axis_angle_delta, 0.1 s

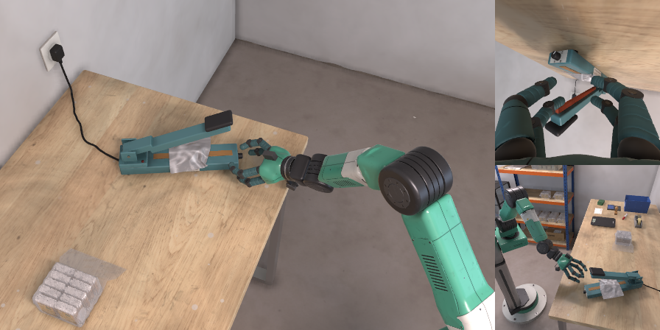R 276 -674 86, 46 -76 -47, 78 59 -19, 52, tips 18 -39 147, 18 29 147, -18 29 147, -18 -29 147. Camera 648 129 1214, -27 -55 -79, -91 41 2

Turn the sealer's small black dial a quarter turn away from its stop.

position: -1.3 0.0 -0.1; rotation: -0.43 0.30 0.85 4.2; gripper: 3.6; thumb: 0.0 1.2 0.0; index: 0.0 -0.5 0.0; middle: 0.0 -0.5 0.0; ring: 0.0 0.5 0.0
